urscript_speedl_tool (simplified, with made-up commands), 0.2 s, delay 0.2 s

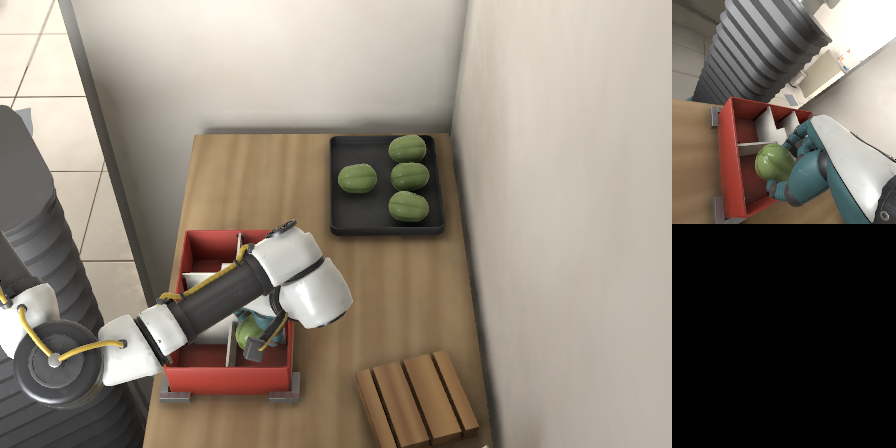R -124 1022 709, -4 99 12, -77 -11 63, 29, tips 15 16 124, 15 75 125, 6 45 63, -10 42 56, -22 42 51. Base. Camera 1140, 0 74 67, 100 0 0

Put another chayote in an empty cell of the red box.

speedl(in_tool([0.008, -0.012, 0.110, 0.00, 0.03, 0.01]), a=5)
rq_move(219)
set_thumb([0.000, 0.000, 0.000])
set_index([0.000, 0.000, 0.000])
set_middle([0.000, 0.000, 0.000])
set_ring([0.000, 0.000, 0.000])
set_little([0.000, 0.000, 0.000])
set_base([0.000, 0.000, 0.00])
